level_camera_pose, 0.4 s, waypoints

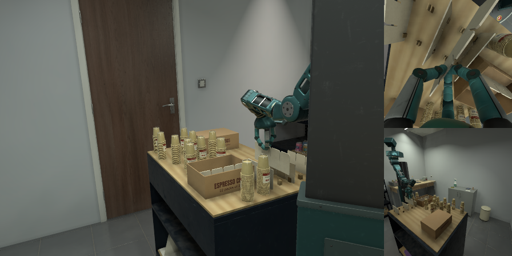R 319 371 1195, 6 100 3, -91 7 -41, 0, tips 0 -11 152, 6 4 151, -6 4 152. Base. Camera 534, -1 22 98, 100 5 0
R580593549506600503409507459000t500500500i500500500m500500500 B500500500

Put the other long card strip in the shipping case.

R575580548505600503413506452000t500514493i486493491m514491490
